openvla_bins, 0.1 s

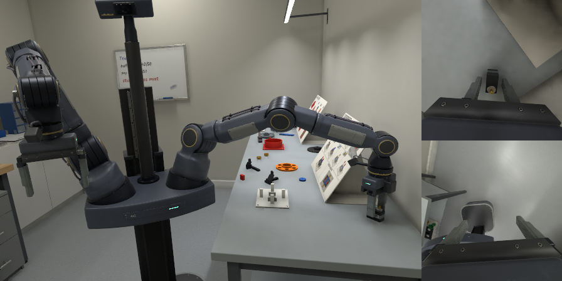R -363 109 689, 6 97 25, -95 13 -29, 110. L 535 224 934, 6 97 25, 86 -17 49, 45. Base. Camera 511, -6 -97 -25

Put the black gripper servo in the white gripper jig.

128 128 128 128 128 128 255 128 129 128 129 128 127 12 128 128 128
